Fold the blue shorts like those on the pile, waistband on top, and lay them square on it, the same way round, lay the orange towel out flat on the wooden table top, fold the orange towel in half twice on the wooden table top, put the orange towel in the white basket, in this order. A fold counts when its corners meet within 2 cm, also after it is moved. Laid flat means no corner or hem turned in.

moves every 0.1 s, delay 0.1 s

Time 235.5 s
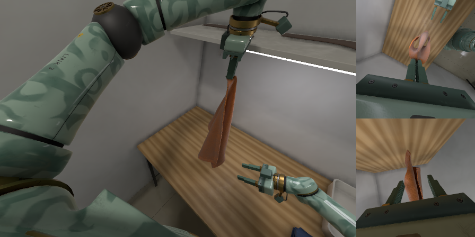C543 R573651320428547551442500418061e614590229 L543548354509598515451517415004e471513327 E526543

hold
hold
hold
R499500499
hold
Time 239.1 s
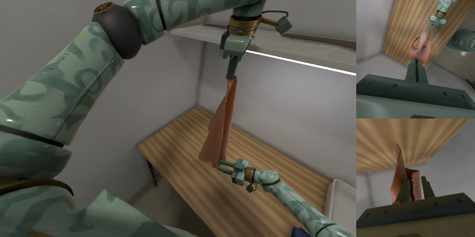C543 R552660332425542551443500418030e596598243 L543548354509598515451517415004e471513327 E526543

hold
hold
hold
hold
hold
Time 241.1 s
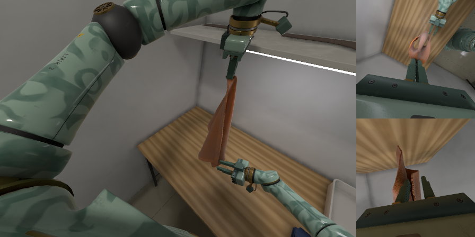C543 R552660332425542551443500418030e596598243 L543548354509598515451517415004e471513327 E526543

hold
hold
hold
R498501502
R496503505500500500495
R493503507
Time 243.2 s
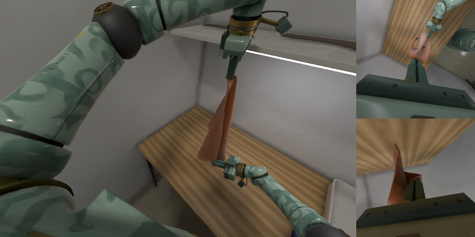C543 R546664339425542551444500417003e584598253 L543548354509598515451517415004e471513327 E526543

hold
hold
hold
hold
hold
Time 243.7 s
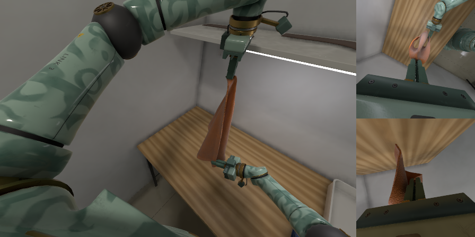C543 R546664339425542551444500417003e584598253 L543548354509598515451517415004e471513327 E526543

hold
hold
hold
hold
hold
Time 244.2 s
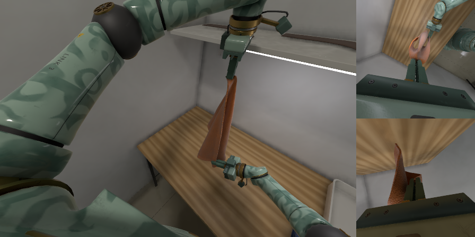C543 R546664339425542551444500417003e584598253 L543548354509598515451517415004e471513327 E526543

hold
hold
hold
hold
hold
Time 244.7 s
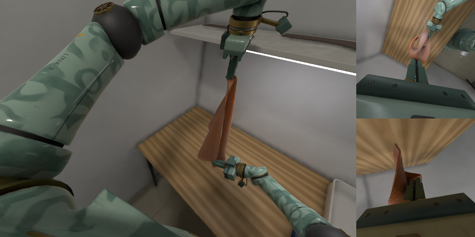C543 R546664339425542551444500417003e584598253 L543548354509598515451517415004e471513327 E526543

hold
hold
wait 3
R502498499499500499500 L497500501500499500500
R504495498499500498500 L495500502499498500500
R505494498500500498500 L494500502499497499500
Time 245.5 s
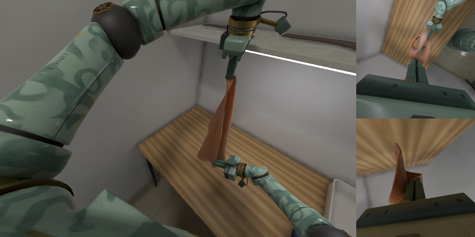C543 R547664339426543551444500417003e585598253 L542548354509599515452517414004e470513327 E526543

R506494498500500498500 L494499502499497499500
R506494498499500497500 L493499503498496499500
R506493497499500497500 L492499504498495499500
R507493497499500497500 L492499504499495499500
R507493497499500497500 L492499503499496499500
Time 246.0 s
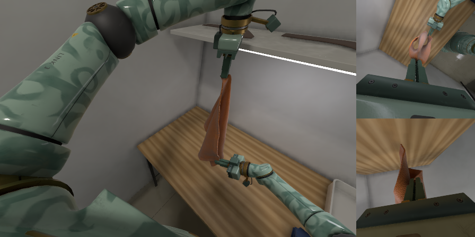C543 R550661338428548550444502417003e592596249 L538548356509599513459516410004e467513328 E526543

R507493497499500497500 L491499503498495499500
R508492497499500496500 L490499504498494499500
R508492497499500496500 L490499505498494499500
R509492497499500496500 L490500505498494498500
R509491496499500496500 L490500505498494498500
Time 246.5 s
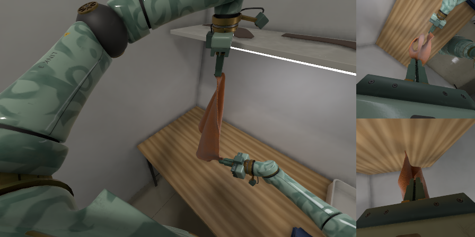C543 R555657337432554549444504418003e600593247 L533548358510599511469513406004e462513329 E526543

R509490497499500496500 L489500505498494499500
R509491496498500495500 L489500505497493499500
R510490497498500495500 L489500505497493498500
R510490496499500495500 L488500506498493498500
R509490496499500495500 L488501506498493498500
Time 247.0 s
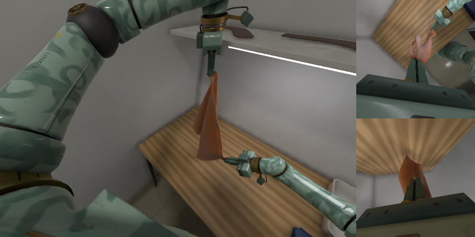C543 R560652335437561548444507418003e608587245 L527548361513599508481510402004e457514331 E526543

R510489496499500495500 L488501505498492498500
R510489497498499495500 L488502505497492499500
R510489497498500495500 L488502506497493499500
R510489497499500494500 L488503506497492498500
R510489497499500494500e510481501 L488504505497492498500
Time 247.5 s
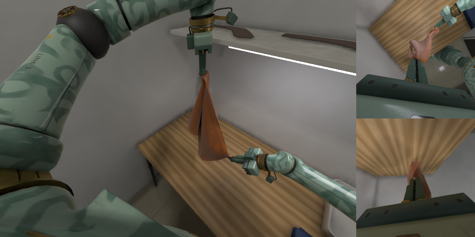C543 R566647333443568547444510418003e614579245 L521549365515599505496506400004e451515331 E526543

R511488497498500494500 L488504505498492498500
R510488496498500495500 L488505506498492498500
R510488496498500495500 L488506506497492498500
R510488497498500494500 L489506505497492498500
R510488498499500494500 L489506505497491498500
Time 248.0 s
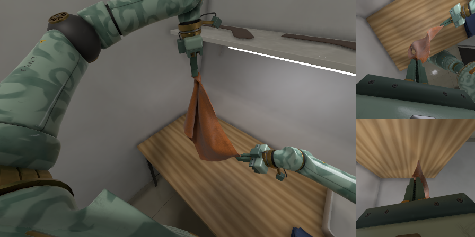C543 R572641332451575544445513417003e619570245 L514553368518598502511500401004e444517332 E526543

R510488497499500494500 L488507505497491498500
R510488497498500494500 L488508505497491498500
R509488497498500494500 L489509505497492498500
R509488498498500494500 L489509505497492498500
R509488498498500494500 L489510505497491498500
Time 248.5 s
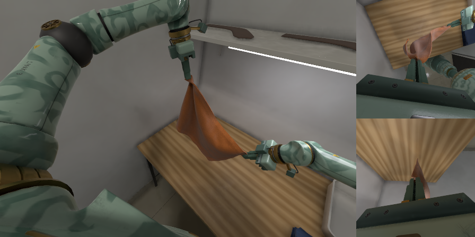C543 R577634331460581542447517417003e623561245 L508558371522598500527494404004e438520332 E526543

R508488498498500494500 L489510505497491498500
R508489498499500494500 L490511504497492498500
R508489498499500494500 L490512504498491498500
R508489498498500494500 L491513504498491498500
R508488499498500494500 L491513504497492498500
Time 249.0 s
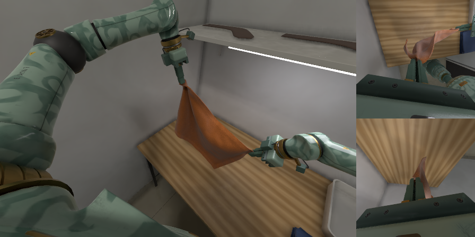C543 R582628330469586540449521417003e624554246 L503564374525597499543488410004e432524332 E526543

R506489499498500494500 L491513504497492498500
R506490499498500494500 L492513504497492498500
R506489499499500494500 L492514503497492498500
R506489499499500494500 L492514503498492498500
R506490500498500494500 L493515502498492498500
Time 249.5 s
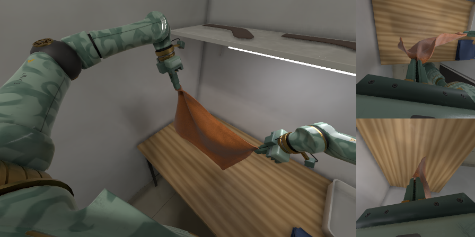C543 R586623330478590537451523416003e624548247 L499571376529596498554482418004e427529332 E526543

R505490500498500494500 L493515502497492498500
R505490500499500494500 L494515503497492498500
R504491500499501495500 L494515503498492498500
R504491500499500495500 L494515502498492498500
R503491499498500495500 L495515501497493499500
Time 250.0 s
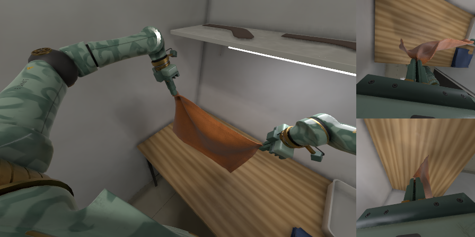C543 R589618330489593535453526416003e624542249 L495581378533594498566476429004e422533331 E526543

R503491500498500495500 L495515501497493499500
R503492501499500495500 L495515501498493498500
R503491501499500495500 L496515501498493498500
R502491500499500495500 L496514501498493498500
R502492500499500496500 L496513501498493499500
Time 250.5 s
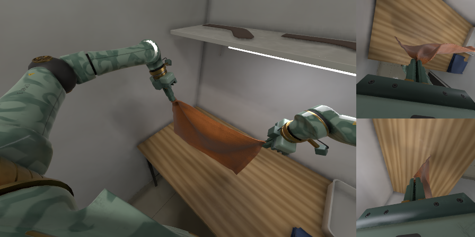C543 R590613331497594533455528415003e622537251 L493589378535593498573471439004e420537330 E526543

R502493501499500496500 L497513501498494499500
R502493501499500496500 L498513501498495498500
R501493501499500496500 L498513501498494498500
R500494501499500496500 L497512500499494499500
R501494501499500496500 L497511500499495499500e497502499
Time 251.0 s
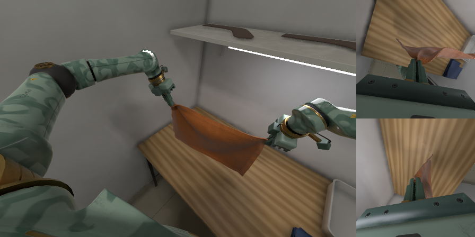C543 R591609331505595530458530414003e620533253 L491597379538592499580466450004e418541330 E526543

R501494500499500497500e495491504 L498511500498496499500e499501499
R501494501499500497500 L499510500498496499500
R501494501499500497500 L499509500499496499500
R500495500499500497500 L499508500499496499500
R500495500500500497500 L499507499499496499500
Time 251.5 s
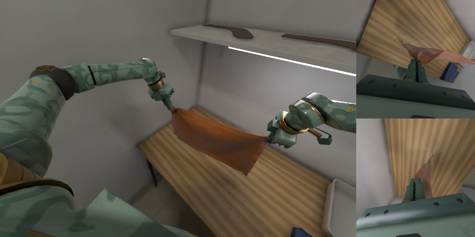C543 R592607332511595528459530414003e618529255 L490603380540592500583464457004e417543329 E526543

R500496501500500498500 L499506499499497499500
L499504500
L500501500500499500500
hold
hold
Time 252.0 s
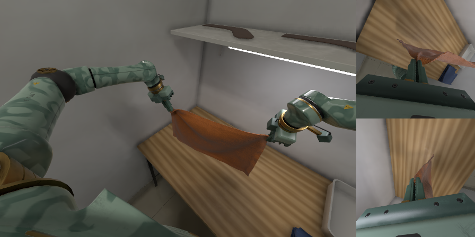C543 R592605333513595528460531414003e617528256 L490606380541591500584463461004e417544329 E526543

hold
hold
hold
hold
hold
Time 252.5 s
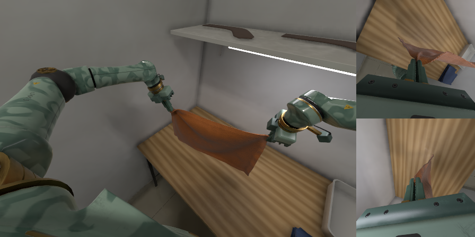C543 R592606333513595528460531414003e617528256 L490606380541591500584463461004e416544329 E526543

hold
hold
hold
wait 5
B499502493
B496506478
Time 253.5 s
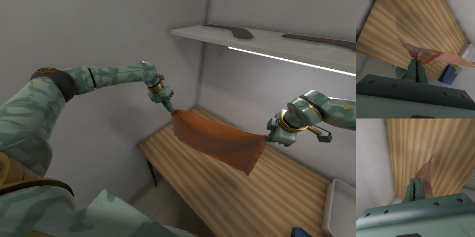C543 R592606333513595528460531414003e617528256 L490606380541591500584463461004e416544329 E526543

B492511461
B489515447
B488517439
B488518436
B488517437
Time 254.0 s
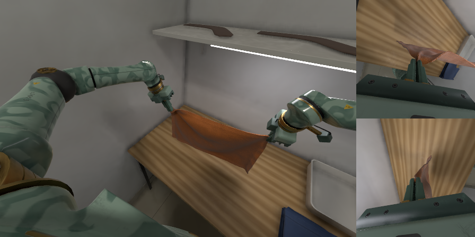C543 R592605333513595528460531414003e617528257 L490605380541591500584463461004e417544329 E526543

B490515446
B492512458
L500499500 B495507474
hold
hold
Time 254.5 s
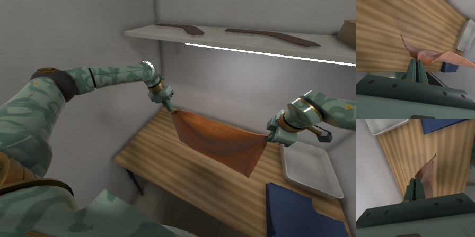C543 R592605333513595528460531414003e617528257 L490605380541591500584463461004e417544329 E526543

B500500500
hold
hold
hold
Re501502499 Le499502500
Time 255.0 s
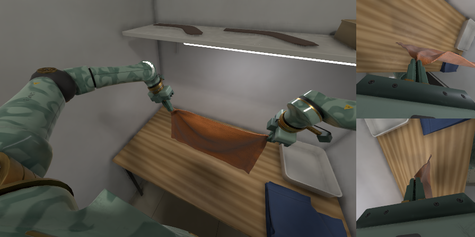C543 R592605333513595528460531414003e617528256 L490605380541591500584463461004e417544329 E526543

R500499500e501503499 L500499500e499504500
Re501503498 Le499505500
R500498499e501503498 Le499505501
Re501505498 Le499507501
Re501505498 L500498499e498507500
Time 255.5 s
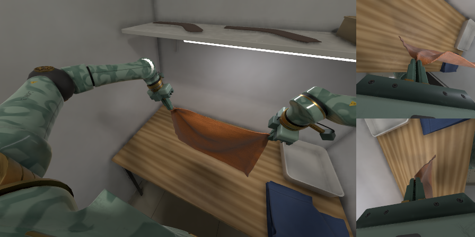C543 R592602332513595528460531414003e617526256 L490602379541591500584463461004e416543329 E526543

Re501506498 Le499507501
Re501507498 Le499509501
R499499499e501507498 Le499511501
Re501507498 Le499510501
Re501509498 Le499511501
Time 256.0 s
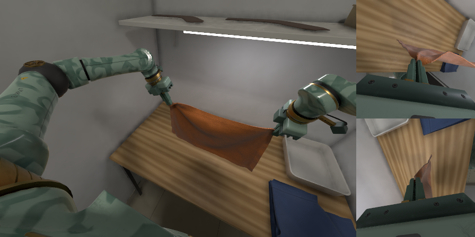C543 R591593331513595528460531414003e617521253 L489594378541591500584463461004e414539328 E526543

Re501510498 Le499512501
Re501510498 Le499513502
Re501510498 Le500513502
Re501510498 Le500513502
R500499499e501509498 Le500512502
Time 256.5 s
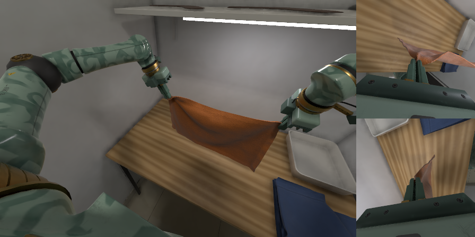C543 R590582329513595528460531414003e617516250 L488583376541591500584463461004e413535327 E526543

R500499499e501509498 Le500511502
Re501509498 Le501512502
Re500509499 Le501512502
Re500510499 Le501511502
Re501511499 Le501513503
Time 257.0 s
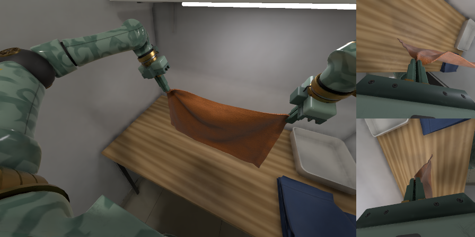C543 R589572326513595528460531414003e616511247 L487572374541591500584462461004e411531325 E526543

R499499499e501510499 Le501512503
Re500509499 Le501510502
Re500510499 Le502512503
R500500499500500500500e500511499 Le502512503
Re500511499 Le502512503
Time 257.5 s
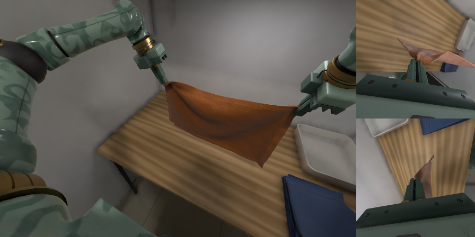C543 R588561323513595528460531414003e615506244 L486561371541591500584462461004e410527323 E526543

Re500512500 Le503513504
Re500512500 Le503513504
Re500512500 Le503513504
Re499510500 L499500500e503512504
R500500499e499509500 Le503509503
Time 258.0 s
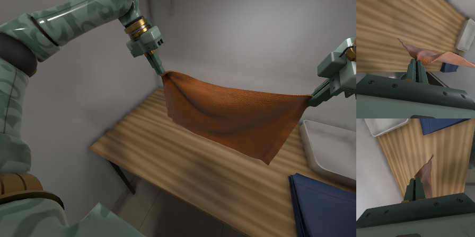C543 R586549319513595528460531414003e613500239 L484549366541591500584462461004e410522321 E526543

Re500508501 L500500499e503507503
Re500507501 L500500499500500501500e503507503
R500500500e500506501 Le502506502
R500501500e500505501 Le501506502
Re500504500 Le501505501
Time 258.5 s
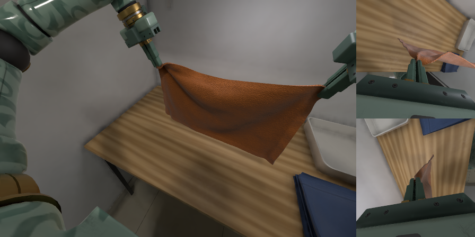C543 R585542316513595528460531414003e611497237 L482542364540591500584463461004e409519320 E526543

L500501500
Re500503500 Le500502501
L500500499
hold
hold
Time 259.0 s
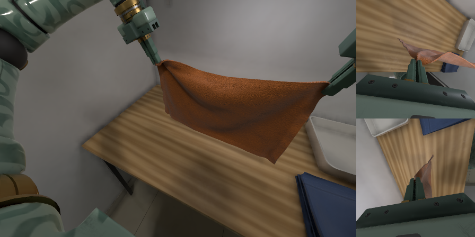C543 R584540315513595528460531414003e611496236 L482540363540591500584463461004e409518319 E526543

hold
hold
E494499
E472497
E445495
E425494
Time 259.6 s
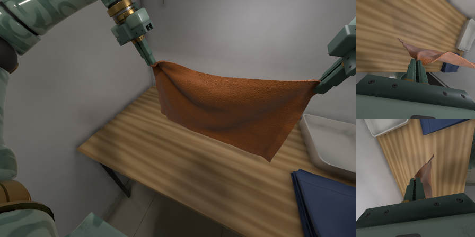C542 R579540320511595529465531411003e610496243 L474540361540591503586463466004e404518313 E522543

E426494
E447496
R500500499
hold
hold
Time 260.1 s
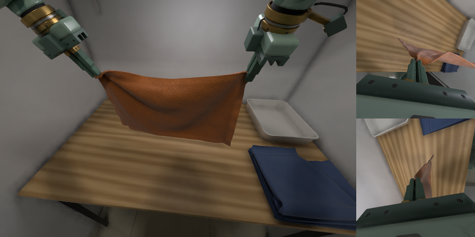C541 R549540339502595531493531405003e602496274 L436540347538591515593463493004e384519280 E505541

hold
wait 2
R500500501 L500500501
R500500503 L500500503
R501501506501500500500 L501500506501500500500
R501501508502500500500 L501501508
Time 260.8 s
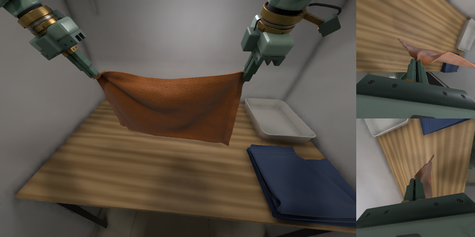C541 R548541340502595531494531405003e601497275 L436541347538592515593463494004e384519280 E505541

R502501509 L501502510502499500500
R502502511502500500500 L500502512
R502503513502500500500 L500502513502500499500
R502503515503501500500 L502502515502500499500
R502503517503501500500 L502503517502499500500
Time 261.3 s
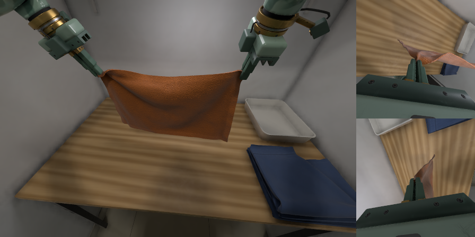C541 R549542346502594534494534406003e600498277 L436542353538591517593463494004e387519283 E505541

R503503518503500500500 L501503517502499500500
R503503518503500500500 L501503518503499500500
R503503518503500500500 L501503519503499500500
R503503519503500500500 L501504520503499500500
R503504520503501500500 L502504520
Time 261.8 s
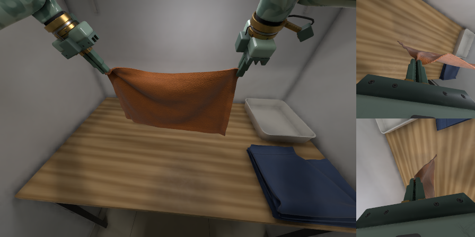C541 R550544355502593538494538408003e597501281 L437544362538590521592463494004e392520288 E505541

R503503520504501499500 L502503520503499500500
R503503519504500499500 L501503520503499500500
R502503519504500500500 L501503519503499500500
R503503519 L502504519
R503503519503500500500 L502503519502499499500
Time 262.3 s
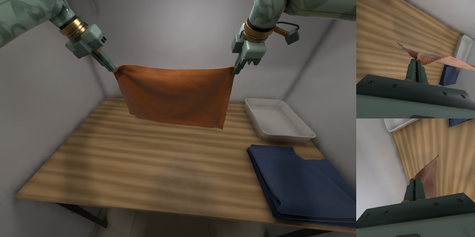C541 R551546366503590543494543410003e593504285 L437546373538589525593463493004e399521294 E505541

R503503518503500500500 L501502519503499499500
R502503516503501500500 L500502517503499500500
R502502515503501500500 L501502515
R502502513503500499500 L501502514502500500500
R502501512503500499500 L501502513502499500500
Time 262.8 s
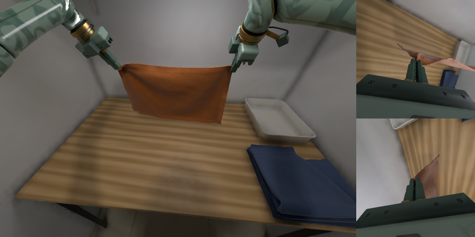C541 R553549377503588547493547412003e589508289 L438548384538588529592462493004e409522300 E505541

R502501510502500500500 L501501511502499500500
R501501508 L501500508
R501500506502500500500 L500500506
R501500504 L500500504501500500500
hold
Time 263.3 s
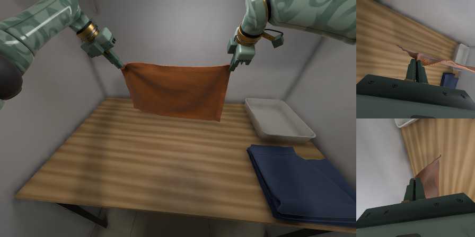C541 R553550382504587549494549413003e586510291 L438549390538587531592462493004e417522304 E505541

hold
hold
hold
hold
hold
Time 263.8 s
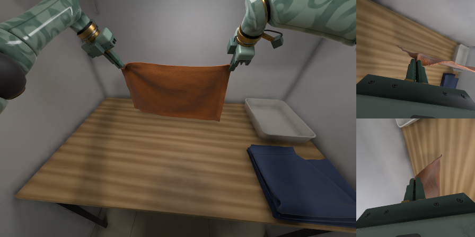C541 R553550383504586550494550414003e586510292 L438550390538587531592462493004e418522304 E505541

R500498499
hold
hold
hold
hold
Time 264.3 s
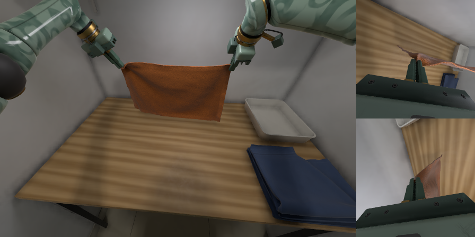C541 R553550383504586550494550414003e586510292 L438550390538587531592462493004e418522304 E505541

hold
hold
hold
hold
hold
hold
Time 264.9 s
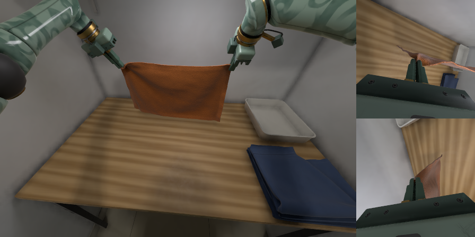C541 R553550383504587550494550414003e586510292 L438550390538587531592462493004e418522304 E505541

R500503497 L500503498
R500506495500500500500 L499506495
R500508494 L499508494
R499508493499500500500 L499508493
R500509493 L499509492499500500500
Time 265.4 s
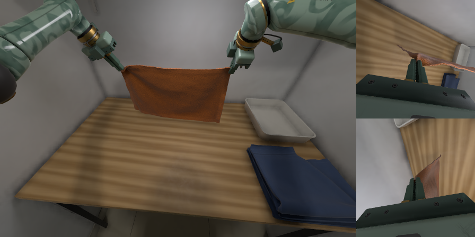C541 R553553381504587550494550414003e588511291 L438553389538587531592462493004e413524302 E505541

R500509493 L499509492
R500509492 L499510492
R500509490499500501500 L499510490499501500500e486503494
R499509490 L499510489e486501493
R499509490499500500500 L499509489e486502494
